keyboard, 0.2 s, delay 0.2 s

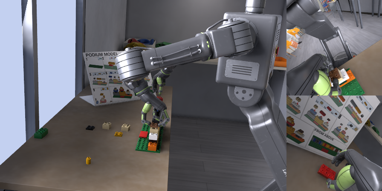R 114 495 1857, 0 100 -1, -38 1 93, 45, tips 15 16 124, 24 76 125, 6 77 125, -10 41 66, -21 39 60. L 73 466 1213, -2 99 -12, -99 -1 14, 16, tips 17 -26 107, 17 -68 108, 6 -45 62, -10 -43 56, -22 -42 51. Base. Camera 1293, 2 27 96, 100 -6 0

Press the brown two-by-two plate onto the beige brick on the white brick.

R> x1 L> x15
